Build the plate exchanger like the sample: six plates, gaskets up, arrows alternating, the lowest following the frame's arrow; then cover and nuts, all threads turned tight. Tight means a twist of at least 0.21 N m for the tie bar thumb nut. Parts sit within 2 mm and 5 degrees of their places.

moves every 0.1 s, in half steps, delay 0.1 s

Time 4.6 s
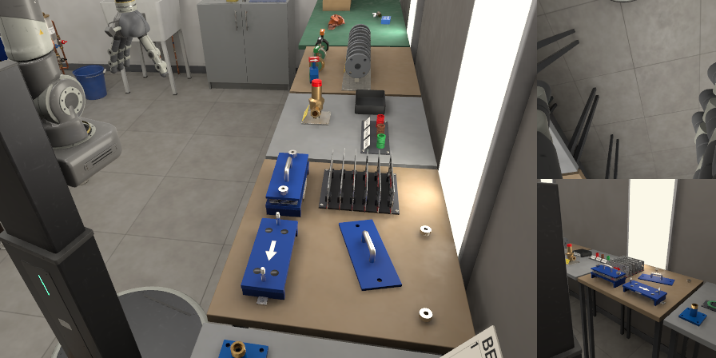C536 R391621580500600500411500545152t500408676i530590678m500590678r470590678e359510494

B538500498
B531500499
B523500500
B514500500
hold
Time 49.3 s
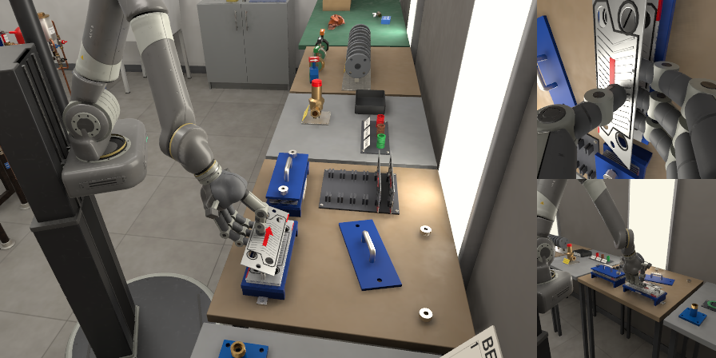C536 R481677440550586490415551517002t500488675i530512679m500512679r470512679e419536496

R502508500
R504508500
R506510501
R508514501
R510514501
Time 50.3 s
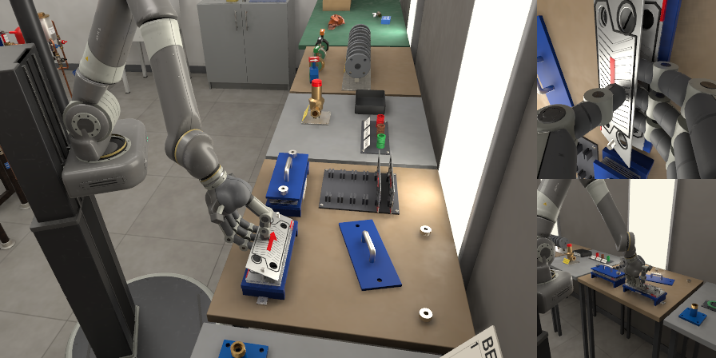C536 R483680440549586490415550516002t500487675i530511678m500512679r470512678e424538496

R504504500
R504508500t500504499i500496499m500496498r500494498
R504512500502500504500t500501499i500499499m500499499r500498499
R506512501501500506500t500499500i500500499m500501500r500501500
R508510501501500506500t500497500i500501499m500502500r500502500
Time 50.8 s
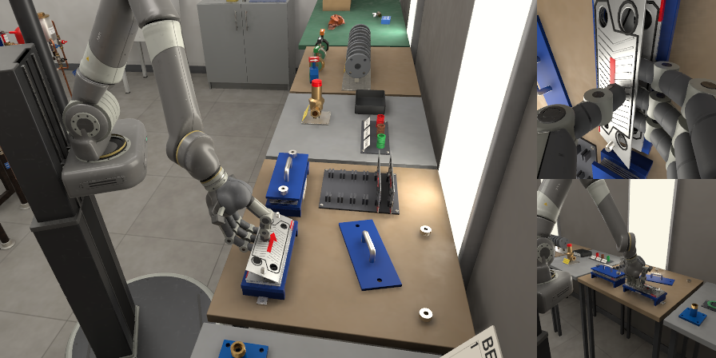C536 R484682440548587491414549517003t500487675i530513679m500513679r470513679e426539496

R508504501501500508500t500496501i500502500m500502500r500503500
R506502501501500510500t500495500i500502499m500503499r500503499
R504498498503500510500t500489501i500508499m500510499r500509499
R498498500503500512500t500488500i500509499r500507499
R494500501502500514500t500493501i500508500m500505500r500504500
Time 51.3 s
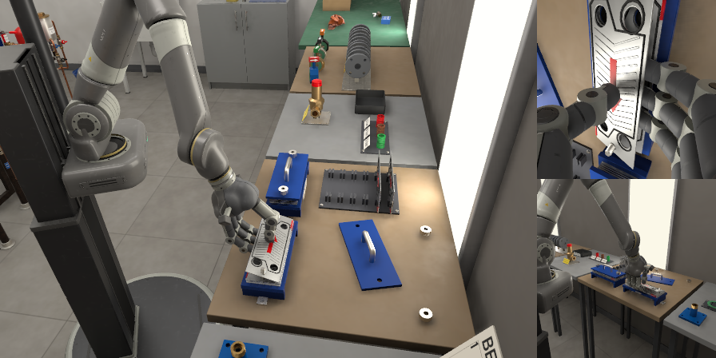C536 R485682440541591492411541518019t500479676i530520678m500520678r470520678e427540497

R492502503502500514500t500498500
R490502501502500514500t500501500i500499500m500499500
R492502501503500510500
R494502501501500506500
R496500500
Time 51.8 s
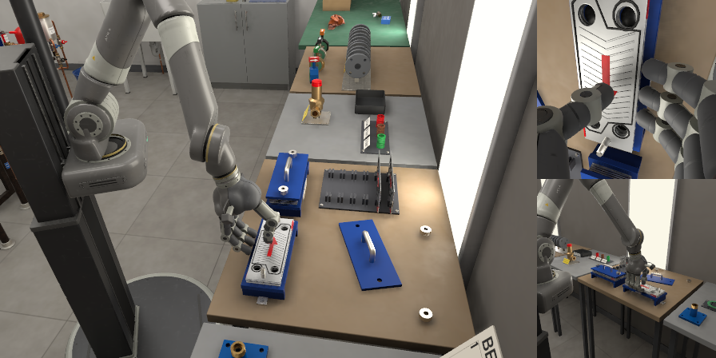C536 R482683441530595495406530518025t500475676i530524678m500523678r470523678e430542501

hold
hold
R500490500t500504500i500497501m500495500r500496500
R502478502t500505500i500496501r500495500
R509464507498492502500t500505500i500495500
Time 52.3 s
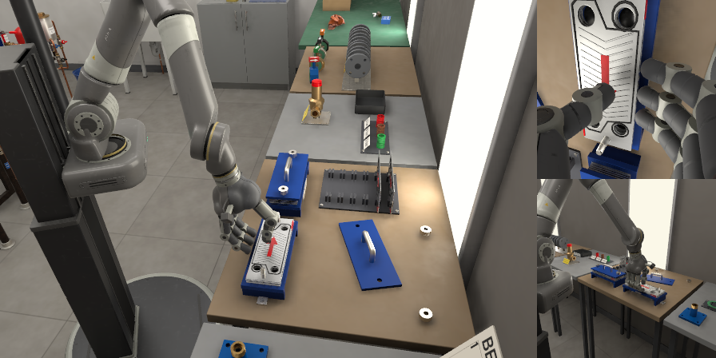C536 R482681441529596494406529518021t500476676i530522678m500521678r470521678e430542502

R522456517495478505500t500502499i500498499m500498499r500499499
R546462534491458511500t500505498i500497499m500496499r500497499
R569472549486436516500t500501500i500499500m500499500r500499500
R587486563483416520500
R598496570485404522500
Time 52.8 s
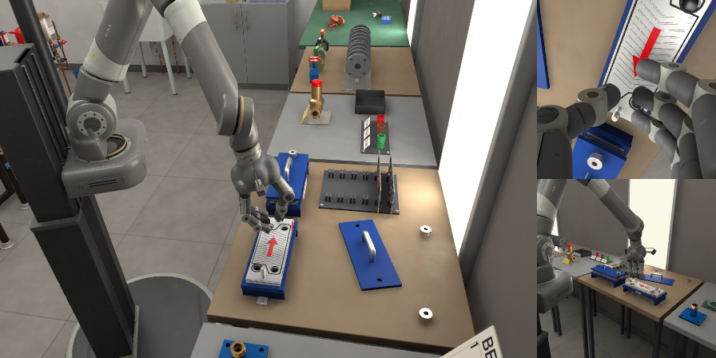C536 R494672450521598496405520477012t500481675i530518678m500517678r470517678e428541509

R604500575487400521500
R604502575492398519500
R602502575494398515500
R600500575493400507500
R598500574493400495500
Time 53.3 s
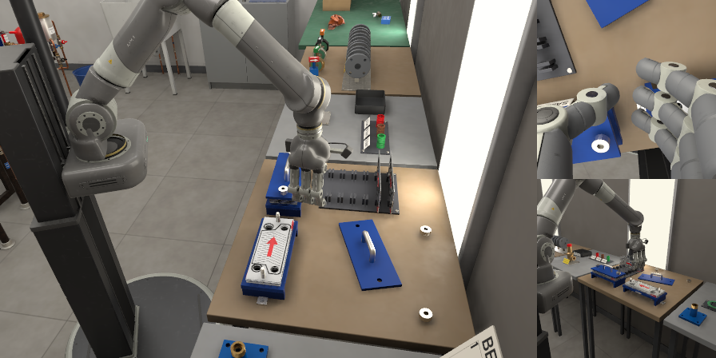C536 R522672471505600498466500406013t500480676i530518678m500517678r470517678e442552513

R596500576490400487500
R594500574483402478500
R596500574477402473500
R594500576471402472500
R592500574467406472500
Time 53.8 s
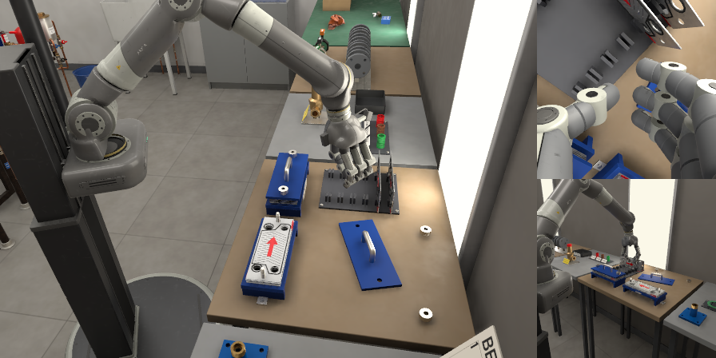C536 R549672491523597494557481420013t500480676i530518678m500517678r470517678e447558513

R585500567467416476500
R572500555468430480500
R551500540476450485500
R531500524483470488500
R515500510493486493500
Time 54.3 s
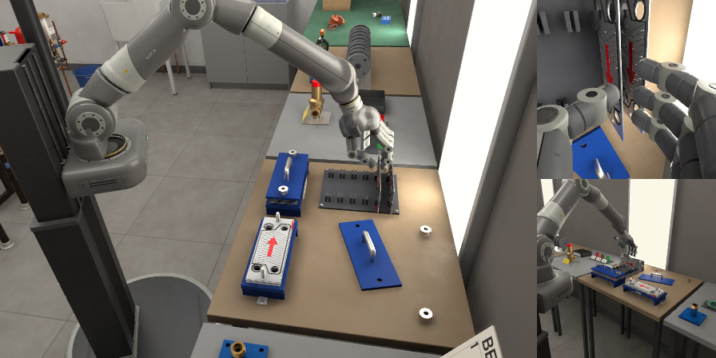C536 R569672507545589491586454479013t500480676i530518678m500517678r470517678e451563517

R504500502498496498500
hold
hold
hold
hold
R500506498
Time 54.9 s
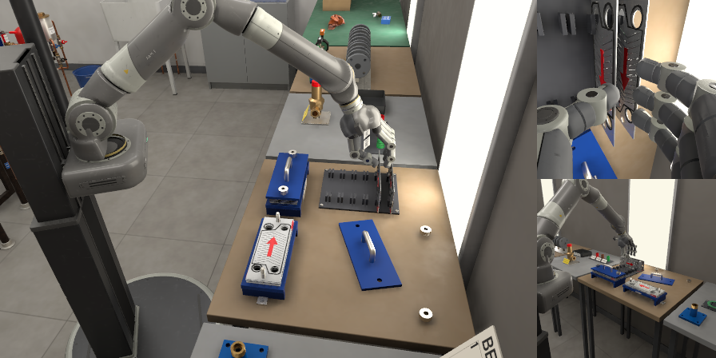C536 R570672508547588490586452483013t500480676i530518678m500517678r470517678e451563517

R498512498
R498524498
R500532498
R500536498
R500532500t500504500i500496500m500496500r500496500
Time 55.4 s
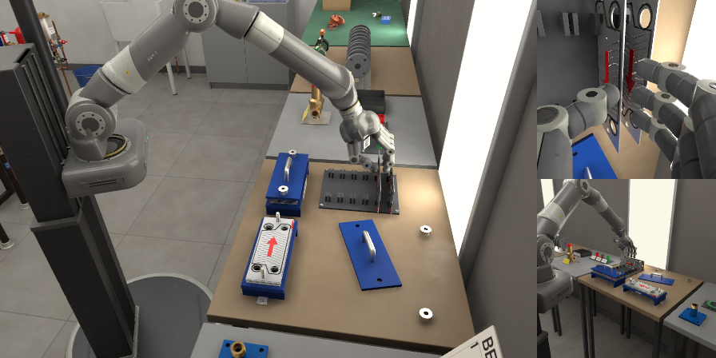C536 R570677507547588490586452483013t500480676i530518678m500517678r470517678e453565517

R498522500i500495500m500495500
R500514500t500504500i500495500m500495500r500495500
R500508500t500504500i500495500m500495500r500495500
Rt500504500i500495500m500495500r500495500
Rt500499500i500495500m500495500r500495500
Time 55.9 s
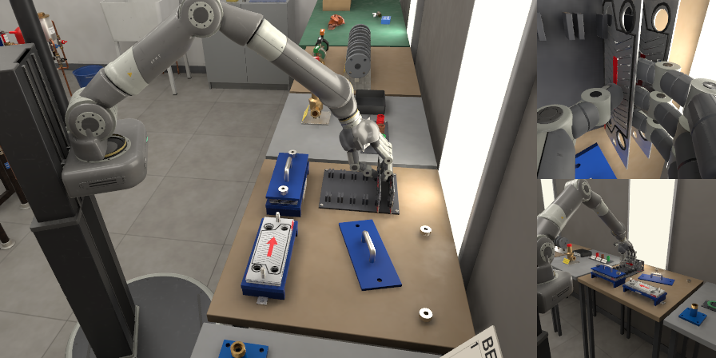C536 R570683507547588490586452483004t500485676i530512678m500512678r470512678e455568517

Rt500501499i500499499m500498499r500499499
Rt500505498i500499499m500498498r500499499
Rt500509497i500499499m500498498r500499499
R500498500i500498499r500498499
R500490500i500497499m500496499r500497499
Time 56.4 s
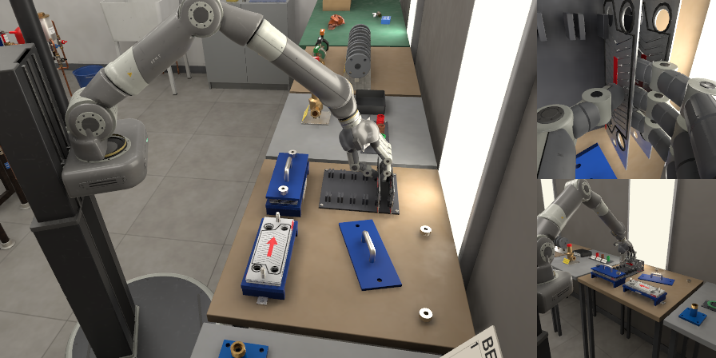C536 R570683507547588490586452483001t500486675i530510678m500510678r470511678e455568517

R500478500
R500456500m500495498
R500436498
R493420491502500502500
R482418482503500506500
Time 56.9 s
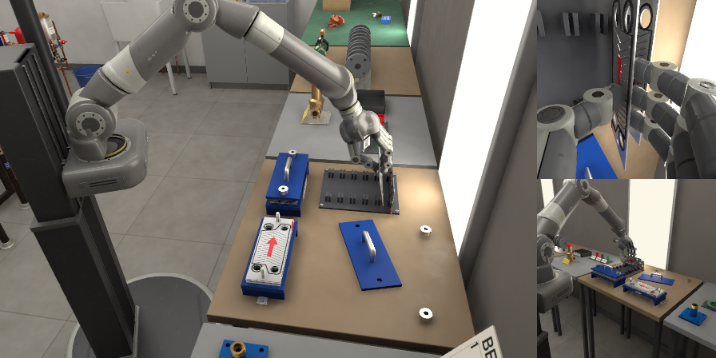C536 R570674507547588490586452483000t500487675i530510678m500510678r470510678e452564517

R466430464504500515500
R448452447503500523500
R428476427504500531500
R414494415508500537500
R409502406509500539500
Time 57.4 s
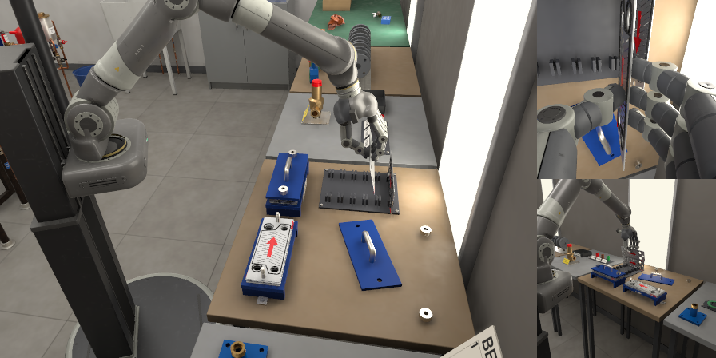C536 R558658495532594493593467482000t500487675i530510678m500510678r470510678e445554508

R409504406509500539500
R408504408507500539500
R408506408507500541500
R407506406507500541500
R409506406507500541500
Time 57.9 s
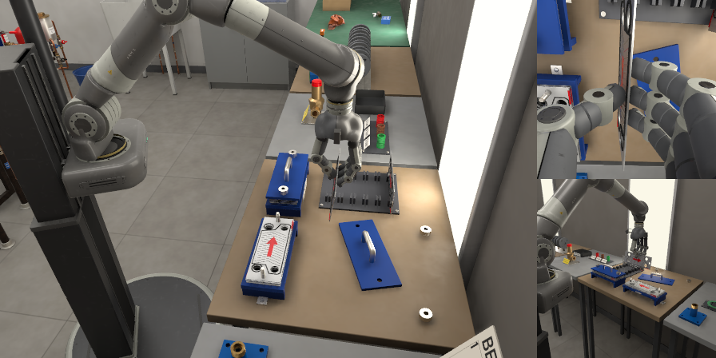C536 R532659470497600501598503481000t500487675i530510678m500510678r470510678e445554494

R406506408507500541500
R408510408507500539500
R418516415508500537500
R428526429506500533500
R448540447503500525500
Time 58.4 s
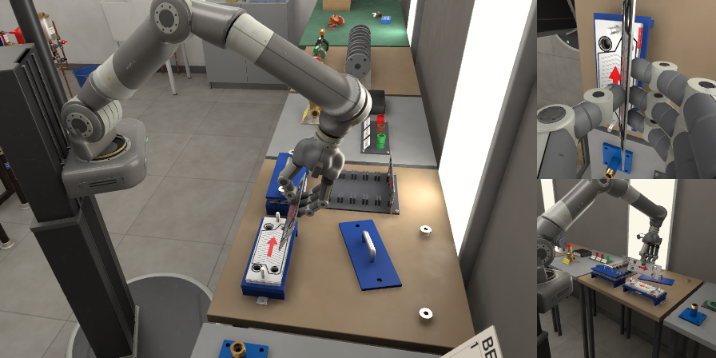C536 R504661443460591508590541483000t500487675i530510678m500510678r470510678e451564479

R468550468502500516500
R488550484
R501548494
R506538499
R506528499i500496499m500496499r500496499
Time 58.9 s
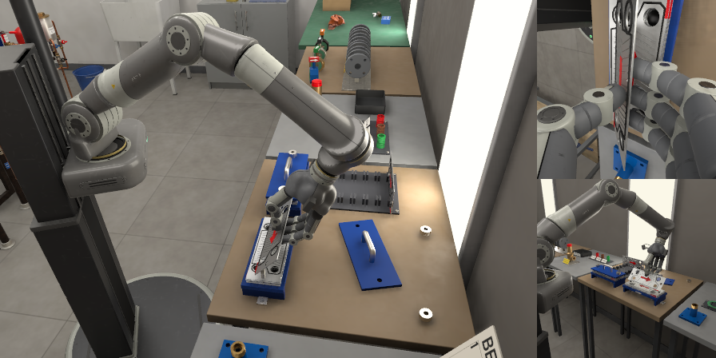C536 R499673437451587510585550483000t500487675i530510678m500510678r470510678e455571476

R504516498
R502512500
hold
hold
Ri500493497m500493497r500493497
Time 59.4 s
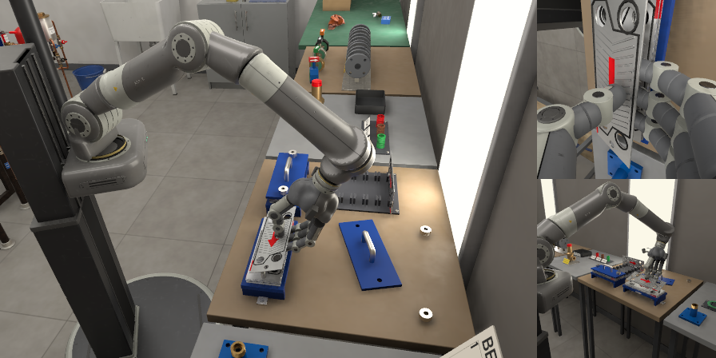C536 R500677437451587510585550483002t500487675i530512679m500512679r470512679e457574475

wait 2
R500504500
R498506500
R496508502
R494510501
R492512501
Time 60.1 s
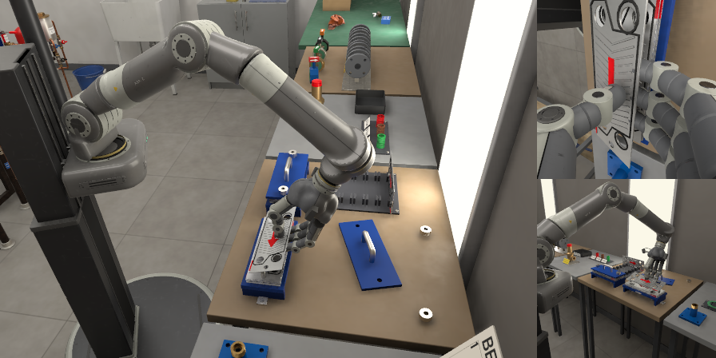C536 R499677437451587510585550483002t500487675i530512679m500512679r470512679e457574475

R492512501
R492512501
R494514501t500505499
R496514502
R498504500
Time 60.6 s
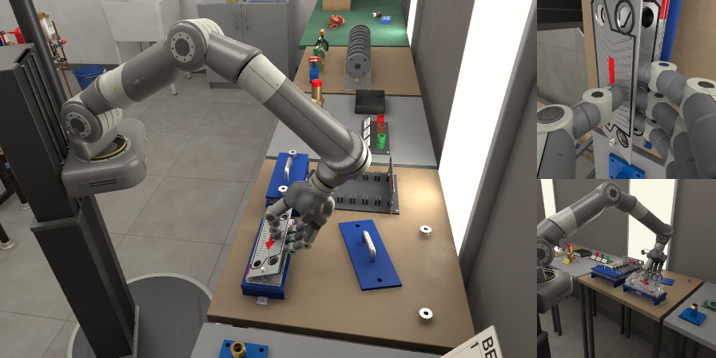C536 R498679437451586510585550483001t500486675i530510678m500511679r470512679e456574475

hold
hold
R498504500
R498506500t500504499i500496498m500496498r500495498
R498510500500500498500t500501499i500499499m500498499r500498499
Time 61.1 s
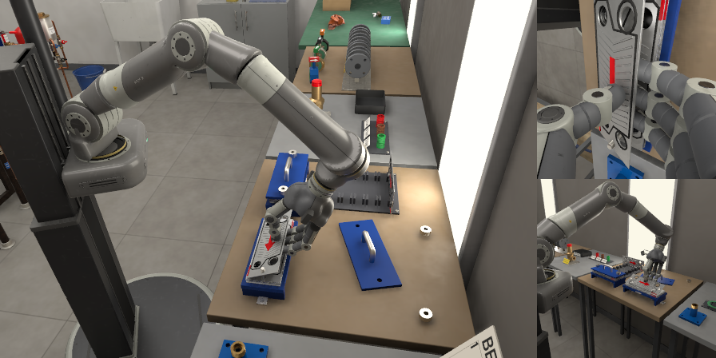C536 R497680437451587510585550483001t500487675i530511679m500511679r470511679e456573475

R496510500500500496500t500499500i500501500m500501500r500501500
R494508501499500494500t500497500i500501500m500502500r500502500
R494504503497502492500t500496501i500502500m500502500r500503500
R494500501497502490500t500495500i500503499m500503499r500503499
R498498502499500488500t500488501i500511499m500511499r500510499
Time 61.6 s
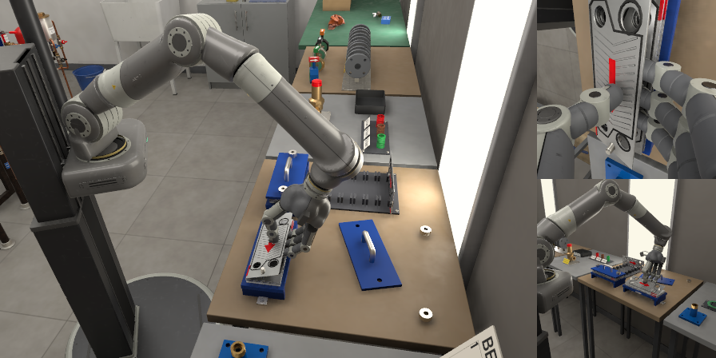C536 R497682438455589509587545482008t500484675i530515679m500515679r470515679e455571476

R502498500498500486500t500487501i500511498m500511498
R506498499498500486500t500493501i500506499m500506499r500505500
R508500499498500486500t500499500i500501500
R510502497497500488500t500502500m500499500
R508502499497500490500
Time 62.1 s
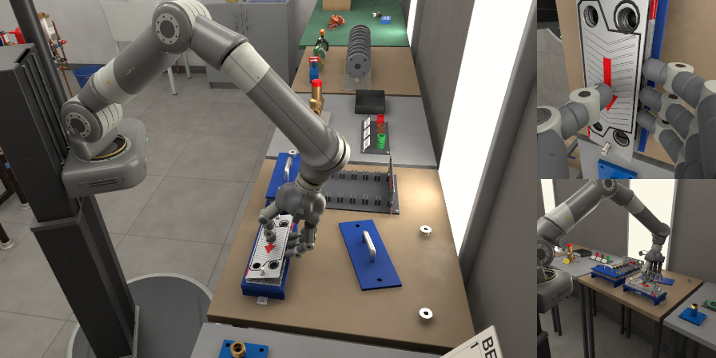C536 R498682437467594507592534481027t500473676i530524678m500524678r470523678e450564477

R506500499i500499500
hold
R500500500500500498500
hold
R500500500
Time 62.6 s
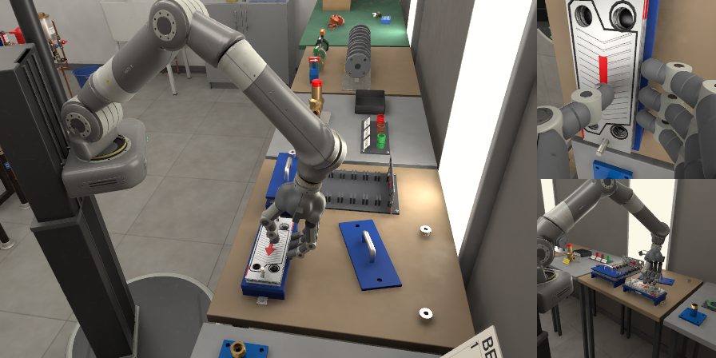C536 R499682437471596506594529481025t500475676i530523678m500523678r470523678e449562477

R500500500t500504500i500496500m500497500r500495499
R500490500i500495500m500496500
R502478500t500504500r500495500
R509464507500500498500t500500501i500501500m500501500r500501500
R522456519499500494500t500503499i500499500m500499500r500499500
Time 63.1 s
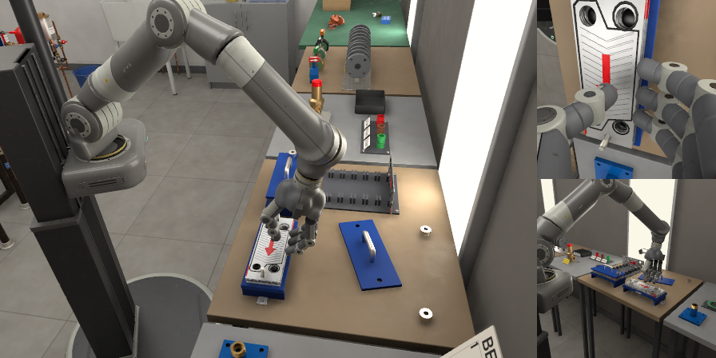C536 R500679437471596506594529481018t500479676i530518678m500520678r470518678e448561477

R542460539497500488500t500502500m500498500r500499500
R563472560496500481500t500502499m500499500
R584486575495498477500t500505498i500498499m500499499r500497499
R595496584495498473500t500500501i500499500m500499500r500499500
R598500588493500471500t500501500m500500501
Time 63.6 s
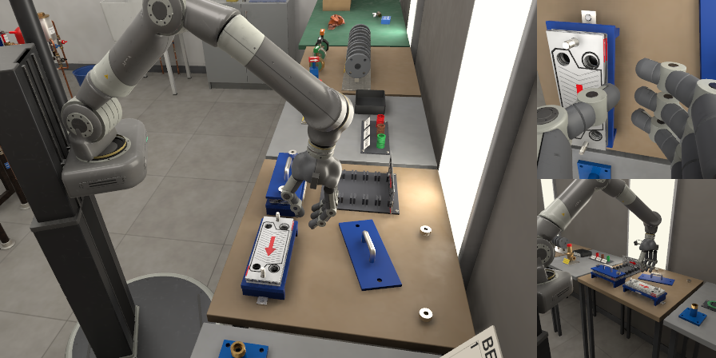C536 R517671452487599503597513481014t500482675i530517677m500519677r470517677e445556484

R600500591494500469500t500503499i500498500m500499500r500499500
R600502591494500469500t500499500i500501500m500499500r500501500
R600502589496500469500i500501500m500499500
R600502589496500469500t500498501
R600502591494500469500
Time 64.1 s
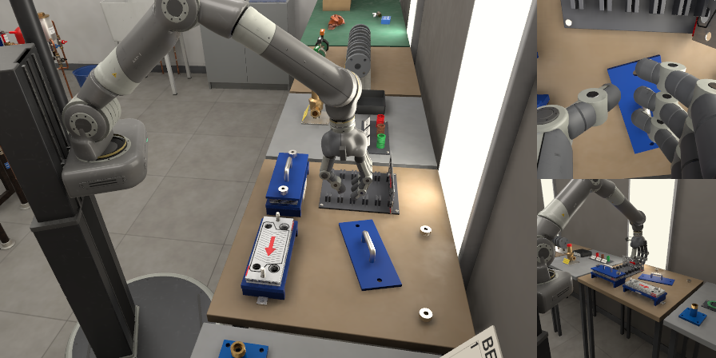C536 R545671477515599497597485481013t500481675i530517678m500518678r470517678e448558496

R600504591494500469500
R598504588494500469500
R589504577495500471500
R576502568495500475500
R555502549496500481500
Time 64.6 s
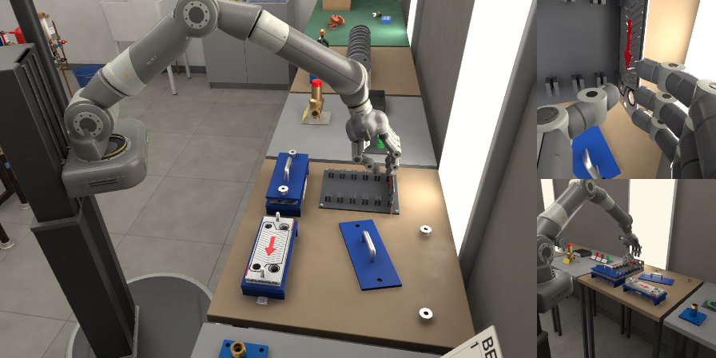C536 R572672500540591492590460482014t500481676i530518678m500518678r470518678e454566510

R535502528497498488500
R517500510
R504500500500500496500
hold
hold
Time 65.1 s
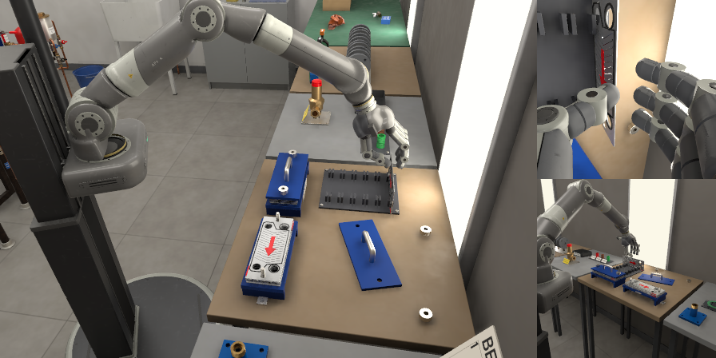C536 R579672506547588491586452483014t500481676i530518678m500518678r470518678e457570515

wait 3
R498502498
hold
R500500500
hold
hold
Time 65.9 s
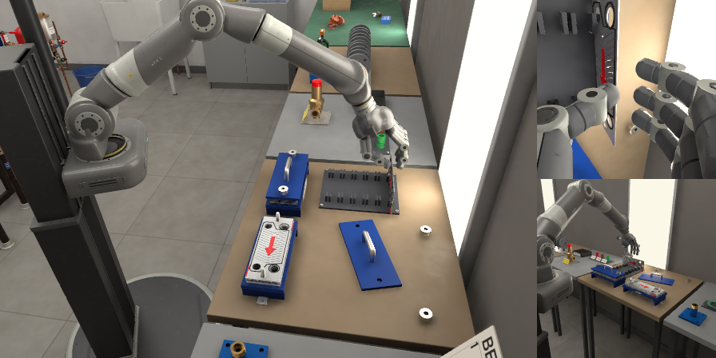C536 R579672506547588491586452483014t500481676i530518678m500518678r470518678e456570515

R500506500
R502514500
R502524500
R500530498
R500534498
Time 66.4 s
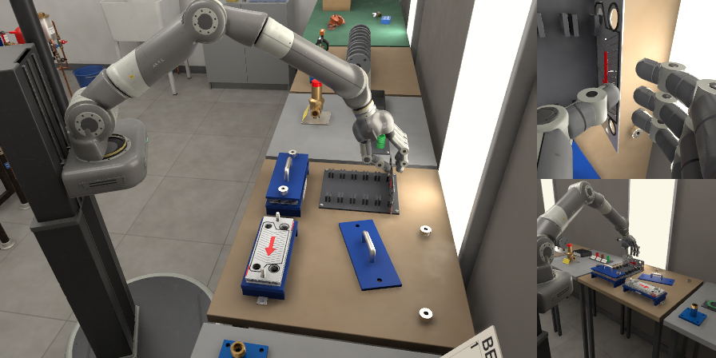C536 R579677506547588491586452483014t500481676i530518678m500518678r470518678e458572515

R500532500t500504500i500496500m500497500r500496500
R500524502m500496500
R500514500t500504500i500496500m500496500r500496500
R500506500500502500500t500504500i500496500m500496500r500496500
Rt500504500i500496500m500496500r500496500
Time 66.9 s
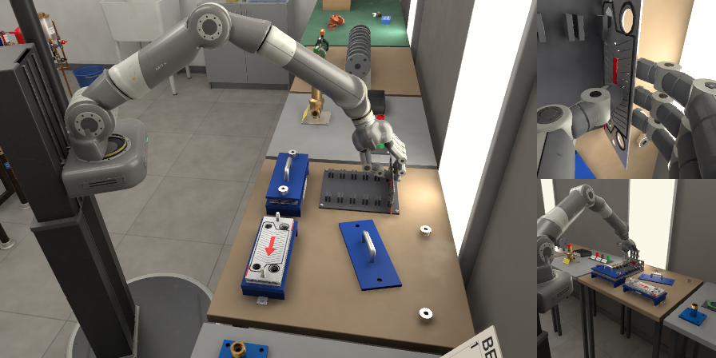C536 R579683506547588491586452483006t500484676i530514678m500514678r470514678e460575515

Rt500504500i500495500m500496500r500496500
Rt500499500i500499500m500499500r500499500
Rt500503498i500499499r500499499
Rt500506498i500498499m500498499r500498499
R500500500t500508496i500497498m500497498r500497498
R500492500t500508497
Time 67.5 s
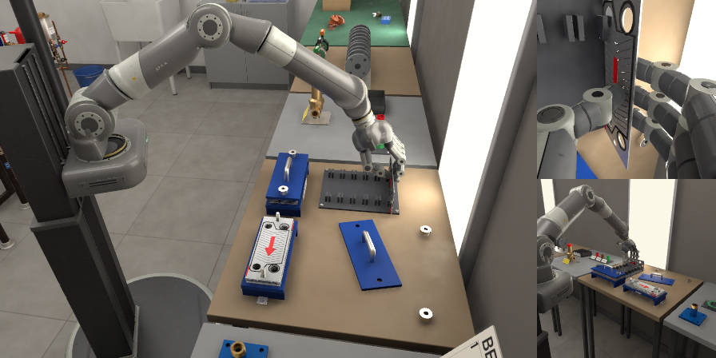C536 R579683506547588491586452483002t500486676i530511678m500512678r470512678e460575516

R500480500i500496499m500497499r500496499
R500458500
R500438498500500500500i500496499
R495422495502504502500m500496499
R485416488507512505500
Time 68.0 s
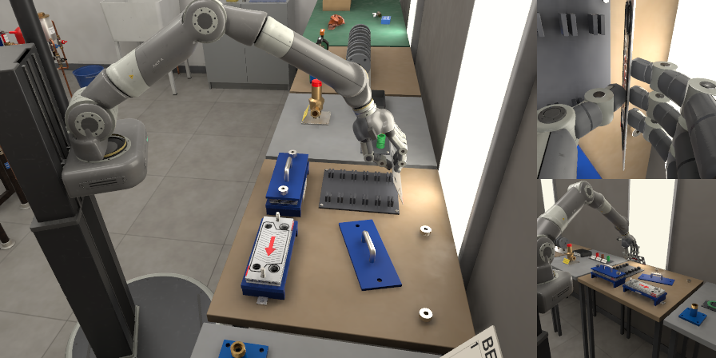C536 R579672506546588491586453482000t500488675i530511678m500511678r470511678e457571515

R467426476515530508500
R448442461525546511500
R427464451530564516500
R413480435534580520500
R407490432533588524500
